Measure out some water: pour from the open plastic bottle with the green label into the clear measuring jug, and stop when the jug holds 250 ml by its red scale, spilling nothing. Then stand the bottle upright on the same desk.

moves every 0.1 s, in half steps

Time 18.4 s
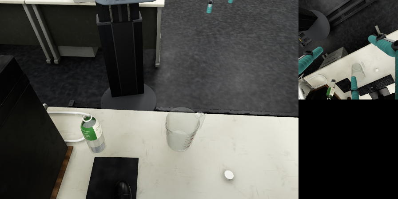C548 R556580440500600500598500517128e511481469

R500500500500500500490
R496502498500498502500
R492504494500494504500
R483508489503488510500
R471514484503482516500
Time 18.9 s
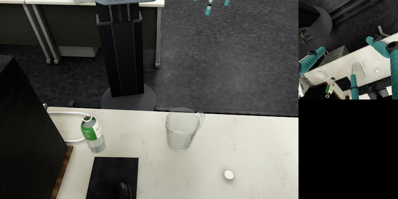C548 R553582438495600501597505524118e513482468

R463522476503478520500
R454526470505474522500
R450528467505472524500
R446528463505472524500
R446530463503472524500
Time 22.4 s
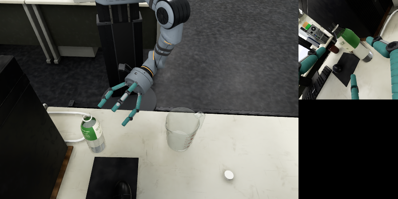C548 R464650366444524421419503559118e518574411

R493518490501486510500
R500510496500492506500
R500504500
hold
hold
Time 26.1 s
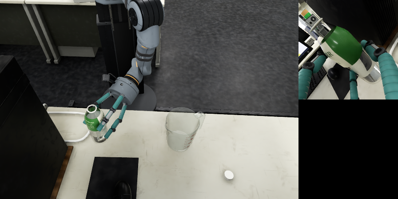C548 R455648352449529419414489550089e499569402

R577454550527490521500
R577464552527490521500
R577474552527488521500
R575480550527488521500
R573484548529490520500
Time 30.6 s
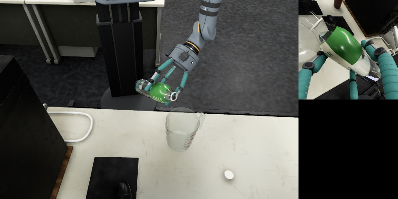C548 R505640381440558445437423488089e543539428

R506520500513500511500
R500526502513500513500
R496516504515500513500
R498502504515498513500
R500494502513498511500
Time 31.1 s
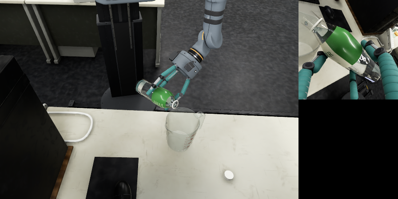C548 R506644382433557452447418478089e544545427

R500492502510500507500
R498492502506500506500
R500492502504500506500
hold
R500496500502500504500
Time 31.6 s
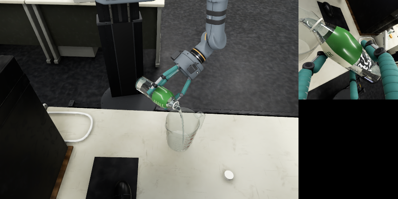C548 R506643382430556456451417473089e544546426

R500496500502500504500
R500496500
R500496502502500502500
hold
R500496500502500502500
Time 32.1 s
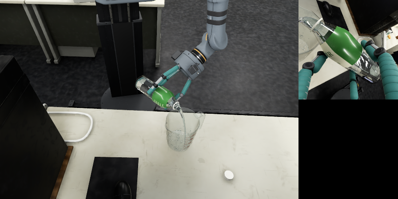C548 R506643382429555457453417471089e544546426

R500496500502500502500
R500498500502500502500
R500498500502500502500
hold
R500496502502500502500
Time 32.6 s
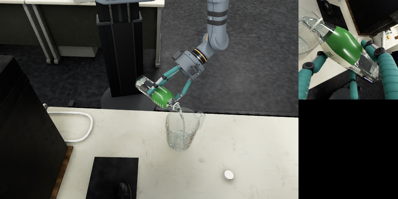C548 R506643382428555458454417470089e544546426

hold
hold
R500496500500500502500
R500496500502500504500
hold
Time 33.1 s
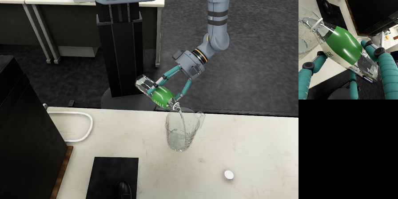C548 R505642382427555459455416469089e544547426

hold
hold
R500496500502500502500
hold
hold
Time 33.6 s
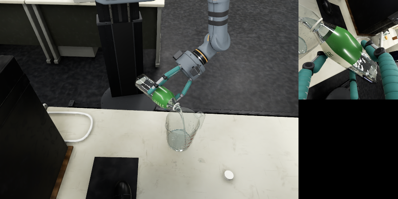C548 R506642382427555460456416467089e544547426

R500498502500500502500
R500496502502500502500
hold
R500498500
hold
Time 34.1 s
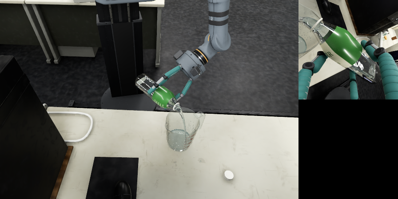C548 R506642382426554460456416467089e544547426

hold
hold
hold
R500498500500500502500
R500496500502500502500
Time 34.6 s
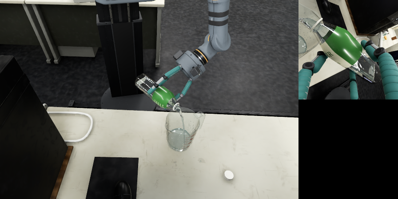C548 R505642382426554460457416467089e544547426

R500496502502500502500
R500496502502500502500
hold
hold
R500498500500500502500
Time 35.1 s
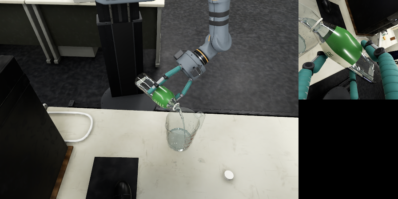C548 R505641382425554461458416465089e544547426

R500496500502500502500
R500496500502500502500
hold
R500498502500500502500
hold
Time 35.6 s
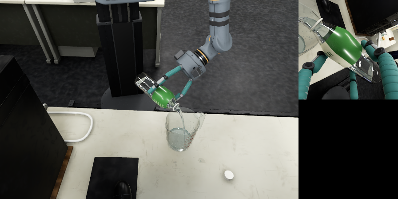C548 R505641382425553462459416464089e544547426

R502496500502500502500
R500496500
hold
hold
R500496500502500502500
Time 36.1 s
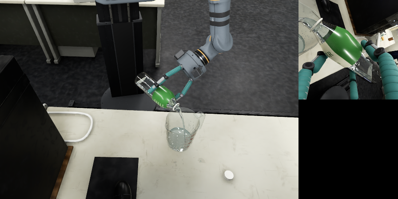C548 R505641382424553462459416464089e544547426

hold
hold
R500498502
hold
hold
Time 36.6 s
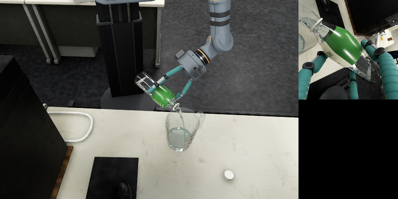C548 R505640382424553463460416463089e544547426

hold
hold
R500498500
R500496500502500502500
hold
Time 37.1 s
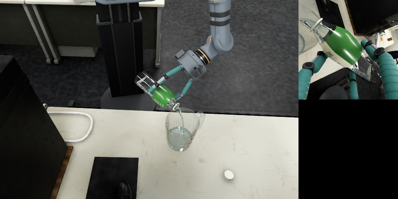C548 R505640382424553463460416463089e544547426

hold
R502498500500500502500
hold
hold
R500498500
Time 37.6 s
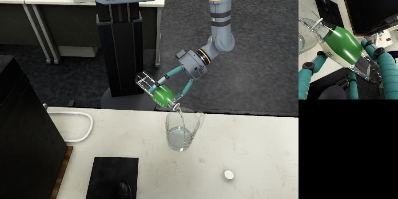C548 R506640382423552463461416462089e544548426

R500496500502500500500
hold
R498498502500500502500
hold
hold
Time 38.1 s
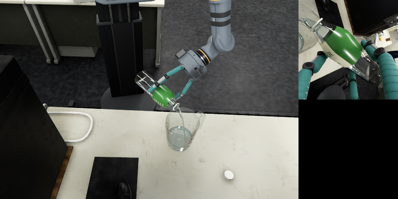C548 R505639382423552464462416461089e544548426

R502498500
hold
R500500500
hold
hold
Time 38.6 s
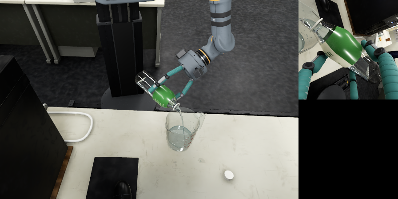C548 R505639382423552464462416461089e544548426

R500498500
hold
R500498500502500500500
hold
R500498500
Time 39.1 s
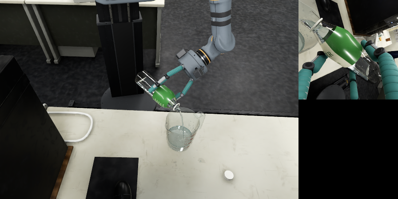C548 R506639382423552464462416461089e544548426

R500498500500500502500
hold
R500498502
hold
hold
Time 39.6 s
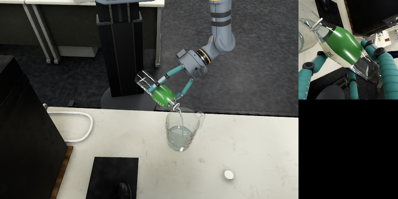C548 R505639382422552464462416460089e544548426

hold
R500502498498500498500
R500510498492500492500
R500516500485500487500
R502516500481500483500
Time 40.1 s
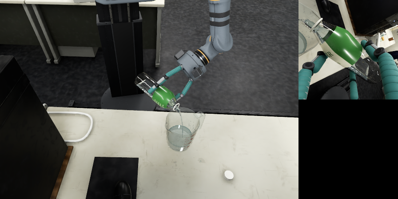C548 R505641382425553461458416465089e544547426

R502516498479500481500
R500516498479500479500
R500508500479500479500
R504492500479500481500
R504480498481502483500
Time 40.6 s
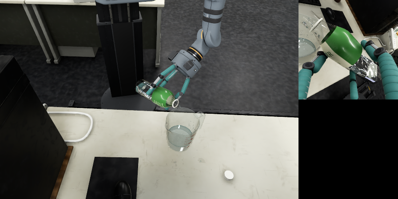C548 R506644381436557449443420482089e544543427

R504474496485502487500
R502480496490502493500
R500490498
hold
R500498502500500500500
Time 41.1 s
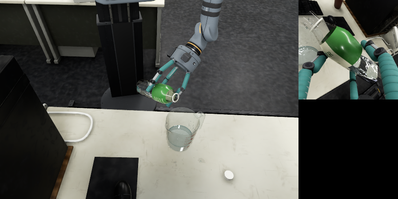C548 R507640380439557445437423489089e543539428

hold
hold
hold
hold
hold
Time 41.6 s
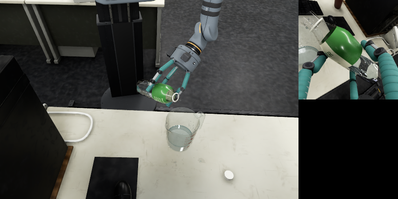C548 R507640381440558445437423489089e543539428

hold
hold
hold
hold
hold
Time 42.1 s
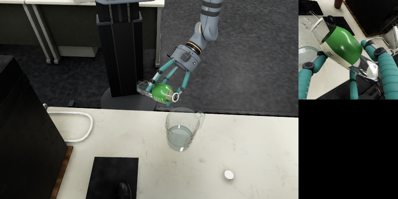C548 R507640381440558445437423489089e543539428

hold
hold
hold
R498498500496500498500
R496496502492500494500
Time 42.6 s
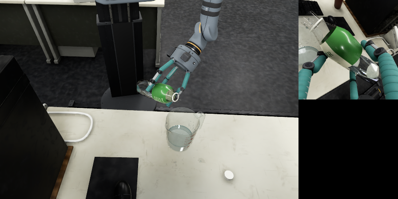C548 R506640381440557444436424490089e543539428

R492494502487500489500
R488492501481502483500
R482492495477504481500
R479494491473506481500
R477496487471506480500
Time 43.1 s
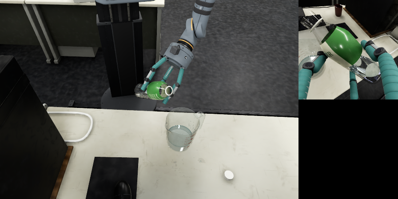C548 R503638380447555435425434505089e542539428

R475498483471508480500
R471500482471508482500
R471504478471508482500
R471506476471510480500
R471510476471510480500
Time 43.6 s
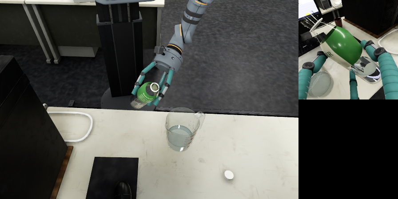C548 R495639374452544425415454527089e539548426

R469514474471510482500
R469516474471510482500
R468522472473510481500
R468528472473510481500
R468536472473510481500
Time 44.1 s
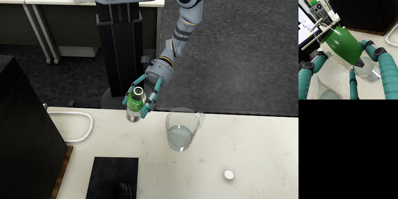C548 R487644367451531419413480545089e531563421

R472542473475510483500e469574482
R479548479479508487500e471572490
R487550487485506489500
R492540494492502492500
R496528498498500496500
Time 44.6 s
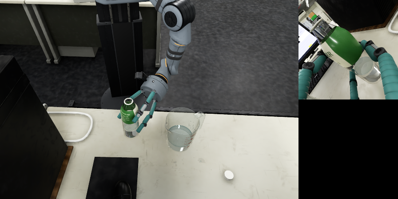C548 R481656362448522418415499553089e524581420

R500518500
R502512500
hold
hold
R500504500500500498539
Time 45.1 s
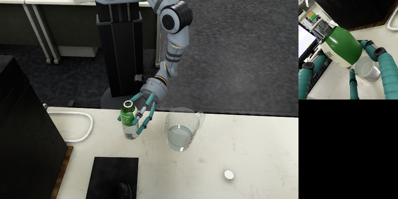C548 R481659361448522417415500553089e522584421

hold
hold
hold
hold
hold
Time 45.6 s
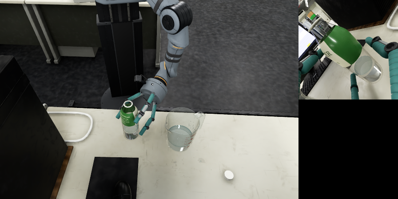C548 R481659362448523417415500553119e522584421

hold
hold
hold
R502500500
R504500498
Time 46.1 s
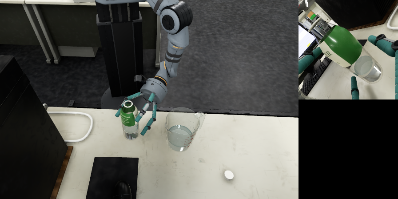C548 R482659361448523417415500553128e522584421

R506500498
R506498500
R510494507
R515490519
R526478537502500498500
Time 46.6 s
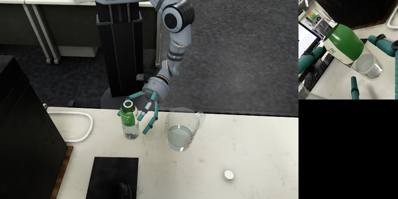C548 R484658363448523417415500553128e525583422

R537466550502500496500
R547452553504502492500
R553442551507504486500
R554438543509506477500
R552438533510510471500
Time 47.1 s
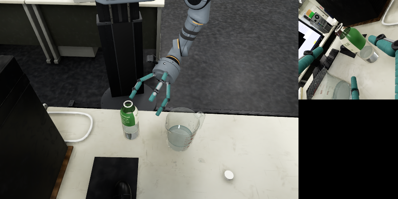C548 R495647375450531419416506554128e542563431

R545446522510512467500
R541456512510514465500
R532466504510514465500
R528472498510516465500
R526478495510516467500
